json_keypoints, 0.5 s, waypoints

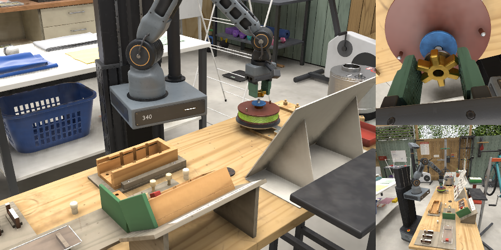R 335 321 132, 0 0 -100, 9 -100 0, 44. Base. Camera 1476 -488 630, -83 38 -41, 43 90 -2
{"arm": {"points": [334.1, 321.1, 252.1, 331.8, 353.2, 132.1, 337.4, 289.1, 132.1]}, "base": [0.0, 0.0, 0.000]}

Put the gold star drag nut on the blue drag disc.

{"arm": {"points": [334.1, 320.9, 233.5, 332.5, 348.1, 113.5, 337.2, 294.0, 113.5]}, "base": [0.2, 0.0, 0.000]}
